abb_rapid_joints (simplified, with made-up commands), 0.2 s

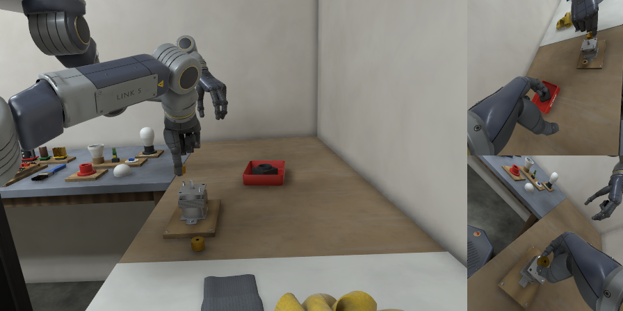R joints -10 57 -62 68 78 -77 -53, 368 181 133, 0 -1 -100, -47 88 0, 9, tips 16 30 124, 17 63 125, 7 45 63, -10 43 56, -22 41 51. L joints 107 56 -60 92 85 -95 -52, 322 501 206, 0 0 -100, -88 48 0, 74, tips 15 -2 124, 24 -92 126, 6 -91 126, -10 -40 66, -21 -39 59. Torso joints 627. Base. Camera 692 -389 326, -31 91 -26, 95 30 -6
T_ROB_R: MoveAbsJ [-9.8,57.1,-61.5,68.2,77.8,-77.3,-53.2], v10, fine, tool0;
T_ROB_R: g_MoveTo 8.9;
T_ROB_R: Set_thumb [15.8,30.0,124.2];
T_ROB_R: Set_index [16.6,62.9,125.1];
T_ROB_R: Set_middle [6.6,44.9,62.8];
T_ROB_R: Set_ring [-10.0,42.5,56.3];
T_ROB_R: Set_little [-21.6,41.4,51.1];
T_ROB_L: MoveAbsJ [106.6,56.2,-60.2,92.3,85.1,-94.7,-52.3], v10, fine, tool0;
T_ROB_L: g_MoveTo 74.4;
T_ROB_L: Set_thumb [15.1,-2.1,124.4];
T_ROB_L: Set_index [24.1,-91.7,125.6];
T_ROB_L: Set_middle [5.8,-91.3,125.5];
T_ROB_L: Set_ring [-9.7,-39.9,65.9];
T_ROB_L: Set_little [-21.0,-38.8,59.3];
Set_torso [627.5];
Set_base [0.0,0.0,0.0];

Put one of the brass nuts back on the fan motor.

T_ROB_R: MoveAbsJ [-15.0,59.7,-60.3,61.2,81.7,-79.6,-62.5], v150, fine, tool0;
T_ROB_R: g_MoveTo 0.0;
T_ROB_R: Set_thumb [18.6,51.1,117.1];
T_ROB_R: Set_index [19.0,43.3,117.5];
T_ROB_R: Set_middle [6.6,44.9,63.5];
T_ROB_R: Set_ring [-10.1,42.8,56.1];
T_ROB_R: Set_little [-21.2,41.4,51.0];
T_ROB_L: MoveAbsJ [106.6,56.2,-60.2,92.4,85.2,-94.7,-52.2], v10, fine, tool0;
T_ROB_L: g_MoveTo 74.1;
T_ROB_L: Set_thumb [15.2,-2.3,124.4];
T_ROB_L: Set_index [24.1,-92.0,125.6];
T_ROB_L: Set_middle [5.9,-92.0,125.6];
T_ROB_L: Set_ring [-9.7,-39.9,66.1];
T_ROB_L: Set_little [-20.7,-38.8,59.3];
Set_base [-0.1,0.0,0.0];
